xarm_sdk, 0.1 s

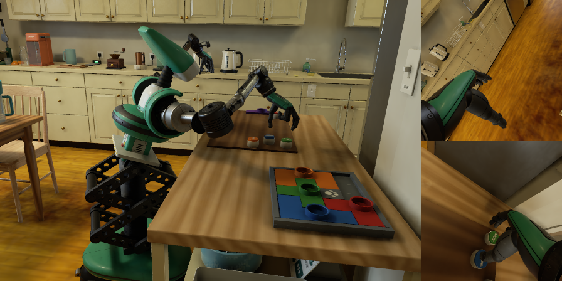R 529 -366 943, 0 -3 -100, 78 -63 2, 72, tips 15 3 125, 24 90 126, 6 90 126, -10 40 66, -22 39 59. L 510 510 1057, 0 0 -100, -87 -49 0, 96, tips 15 12 123, 21 -106 124, 4 -106 125, -12 -107 122, -28 -104 102. Base. Camera -160 -1423 1284, 33 89 -32, 94 -34 2
right.set_servo_cartesian([529.1, -365.7, 943.0, 179.0, 1.5, 51.1])
right.set_gripper_position(638)
right.move_thumb(15.2, 3.0, 124.5)
right.move_index(23.8, 90.1, 125.6)
right.move_middle(6.3, 89.9, 125.8)
right.move_ring(-10.2, 40.2, 66.1)
right.move_little(-21.7, 38.7, 59.1)
left.set_servo_cartesian([510.1, 510.0, 1057.5, 180.0, 0.1, -60.8])
left.set_gripper_position(850)
left.move_thumb(15.1, 12.0, 123.1)
left.move_index(21.1, -105.7, 124.2)
left.move_middle(4.0, -106.2, 125.3)
left.move_ring(-12.5, -106.9, 121.5)
left.move_little(-28.1, -104.4, 102.2)
base.move(0.0, 0.0, 0.0)

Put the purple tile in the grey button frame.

right.set_servo_cartesian([547.3, -313.3, 942.5, 179.4, 1.2, 57.6])
right.set_gripper_position(643)
right.move_thumb(15.3, 2.3, 124.5)
right.move_index(23.7, 90.3, 125.6)
right.move_middle(6.3, 90.1, 125.8)
right.move_ring(-10.2, 40.2, 66.3)
right.move_little(-21.5, 38.7, 59.1)
left.set_servo_cartesian([509.9, 510.0, 1057.5, 180.0, 0.0, -60.9])
base.move(0.1, 0.0, 0.0)
